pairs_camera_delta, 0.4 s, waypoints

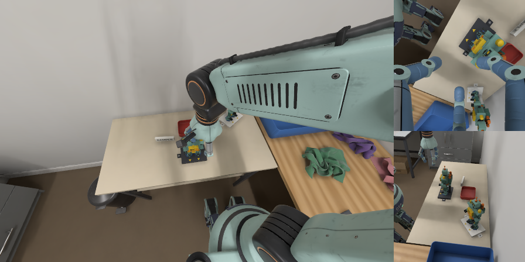R 25 40 467, -1 51 86, -22 -84 50, 59, tips 0 -38 146, 32 19 147, -32 19 146. Base. Camera 705, 0 -53 -85

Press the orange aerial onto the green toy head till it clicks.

position x=+16 y=+20 z=-14 rotation rx=-1.0 ry=+0.4 rz=-0.2 grip=+1 thumb thumb_x=+0 thumb_y=+0 thumb_z=+0 index index_x=+0 index_y=+0 index_z=+0 middle middle_x=+0 middle_y=+0 middle_z=+0
